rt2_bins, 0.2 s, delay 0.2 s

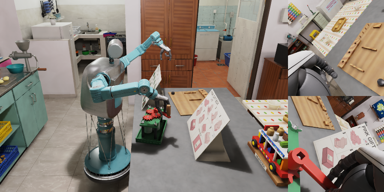R 582 -442 189, 21 -11 -97, 74 66 8, 12, tips 14 31 125, 25 57 126, 4 58 126. L 492 335 314, 0 -1 -100, -100 0 0, 42, tips 15 -8 124, 15 -86 126, 6 -44 74. Base. Camera 731 -1680 854, -20 89 -41, 98 21 -1

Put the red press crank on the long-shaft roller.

0 127 128 128 128 128 128 255 129 128 129 128 129 128 129 127 127 128 128 128 128 128 128 145 128 128 128 128 128 128 128 128 128 128 128 128
